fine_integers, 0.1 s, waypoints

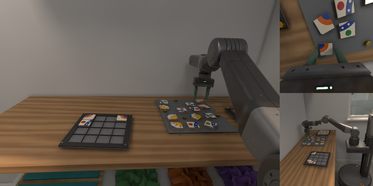R 799 -172 45, -1 1 -100, 16 99 0, 57. Base. Camera -71 276 387, 94 -7 -34, -6 -100 3
79943,-17155,4456,-2562,-31229,-85,5694,0,0,0

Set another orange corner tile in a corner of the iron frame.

80053,-17271,3919,-2573,-31268,-32,5694,26,-27,0
